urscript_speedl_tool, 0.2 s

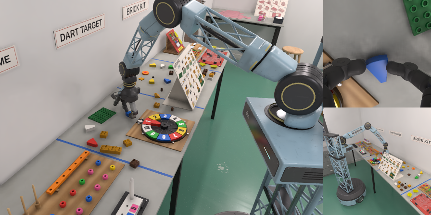R -135 813 1219, -2 100 3, -53 -3 85, 31, tips 0 -30 157, 30 115 165, 0 25 159, -30 113 167. Base. Camera 826, 3 53 85, 100 -6 0

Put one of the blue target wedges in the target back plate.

speedl(in_tool([0.000, 0.000, 0.000, 0.00, 0.00, 0.00]), a=5)
rq_move(227)
set_thumb([0.000, 0.000, 0.000])
set_index([0.000, 0.000, 0.000])
set_middle([0.000, -0.005, 0.001])
set_ring([0.000, -0.007, 0.004])
set_base([0.000, 0.000, 0.00])
